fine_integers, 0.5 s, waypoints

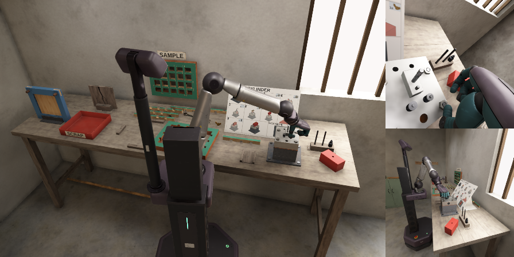R 253 -526 162, 1 0 -100, 44 -90 0, 14, tips 17 27 107, 17 67 108, 6 43 73, -10 40 64, -22 40 57. Base. Camera -972 -184 1055, 81 13 -57, 12 -99 -5
25335,-52623,16239,30614,7034,96,1359,1666,2664,10656,1711,6722,10833,639,4323,7324,-982,4048,6446,-2191,4021,5711,0,0,0

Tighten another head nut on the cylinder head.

28507,-53208,17390,26720,16441,38,1343,1616,2588,10648,1710,6723,10734,639,4354,7346,-983,4045,6610,-2130,3959,5920,7,4,1
